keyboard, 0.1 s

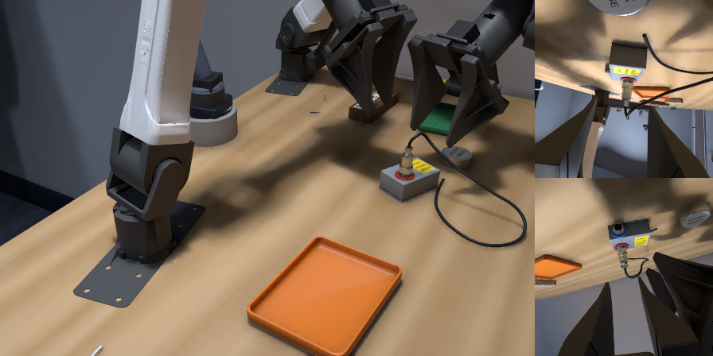R 144 293 684, 44 68 -59, 80 -1 60, 35. L 225 327 662, -68 60 -42, 49 -6 -87, 64. Camera 409, 0 52 85, 100 0 0

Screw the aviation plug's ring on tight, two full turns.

L> r3
